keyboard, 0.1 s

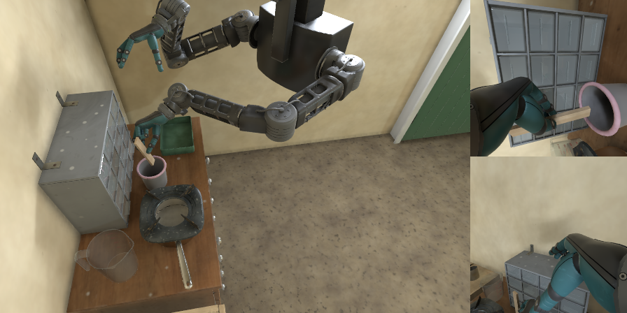R -294 518 828, -6 76 -65, -91 -31 -28, 96, tips 15 -12 123, 21 106 124, 4 106 125, -13 107 122. L -312 763 698, -11 60 -79, 99 3 -12, 3, tips 15 -36 125, 23 -53 126, 7 -55 125, -10 -43 56. Base. Camera 958, 0 75 66, 100 0 0

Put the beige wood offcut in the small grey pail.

L> a1 f4 k1 x3
